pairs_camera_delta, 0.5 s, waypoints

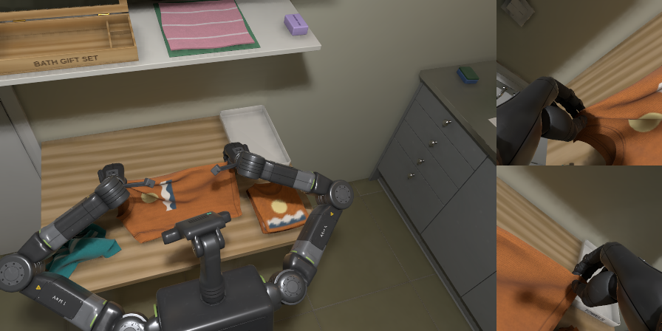R -65 -5 1380, -16 43 89, -27 -88 38, 0, tips 16 46 121, 22 59 126, 5 58 125, -13 53 122, -28 55 109. L -414 62 1284, -17 43 89, 27 88 -38, 0, tips 16 -44 122, 20 -59 125, 4 -59 125, -13 -53 122, -27 -56 109. Base. Camera 1244, 9 -63 -77

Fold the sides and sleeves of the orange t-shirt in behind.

R: position x=-9 y=-73 z=-32 rotation rx=+9.2 ry=-2.0 rz=+2.8 thumb thumb_x=+3 thumb_y=+21 thumb_z=-11 index index_x=-2 index_y=-17 index_z=-6 middle middle_x=+0 middle_y=-7 middle_z=-3 ring ring_x=+0 ring_y=+0 ring_z=+0 little little_x=+0 little_y=+0 little_z=+0 | L: position x=-8 y=-73 z=-33 rotation rx=+9.1 ry=-1.6 rz=+2.4 thumb thumb_x=+3 thumb_y=-23 thumb_z=-11 index index_x=+0 index_y=+16 index_z=-6 middle middle_x=+0 middle_y=+7 middle_z=-3 ring ring_x=+0 ring_y=+0 ring_z=+0 little little_x=+0 little_y=+0 little_z=+0 | base forward=+0 left=+0 turn_left=+0.0
